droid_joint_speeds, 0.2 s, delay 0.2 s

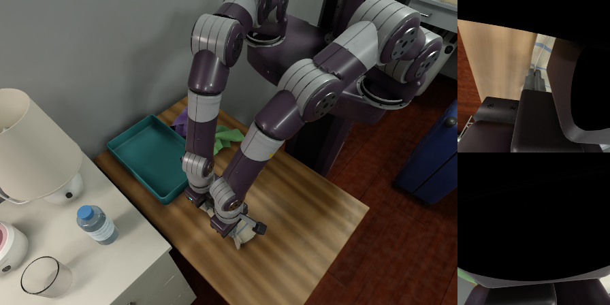R joints -19 70 10 77 0 23 -71, 485 -41 28, -1 0 -100, 100 0 -1, 2. L joints -16 56 46 46 0 33 -75, 497 68 27, -1 0 -100, -100 0 1, 3. Torso joints 815. Base. Camera 706 275 790, -43 -42 -80, -68 73 -2

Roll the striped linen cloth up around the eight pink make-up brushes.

[0.01, -0.02, -0.03, -0.03, -0.03, 0.07, 0.02, 0.97, 0.01, -0.04, 0.00, 0.02, 0.01, 0.01, -0.02, 0.97, 0.000, 0.000, 0.000, 0.00]
